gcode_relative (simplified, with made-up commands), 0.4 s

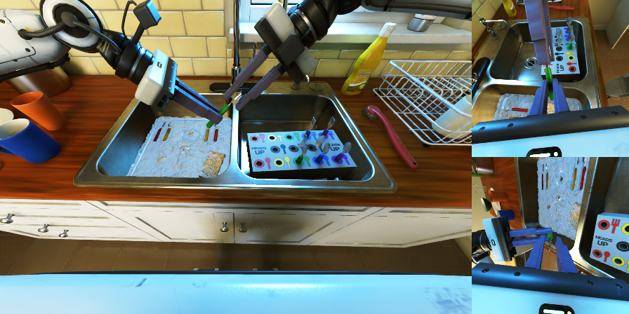R 477 3 283, -13 70 -71, -13 -72 -68, 26. L 469 51 243, 13 -69 -71, -98 -18 0, 12. Base. Head 0 52. Camera 145 0 490, 61 0 -79, 0 -100 0

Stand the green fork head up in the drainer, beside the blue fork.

T1 G91 G1 X0.0 Y0.0 Z0.0 A0.0 B0.0 C0.0 S0.0
T2 G91 G1 X0.0 Y0.0 Z0.0 A0.0 B0.0 C0.0 S0.0
